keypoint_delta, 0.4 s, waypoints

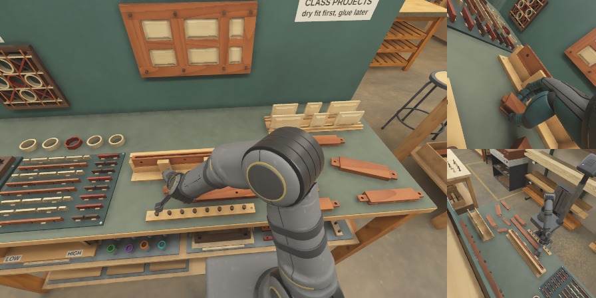R -181 624 384, -9 99 15, -51 -17 84, 26, tips 13 20 104, 20 58 105, 5 59 105. Base. Head -5 48. Camera 1493, 0 74 67, 100 0 0

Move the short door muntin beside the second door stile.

R500496500503501495497499505t500497500i500503500m500503500 B500500500 E499500
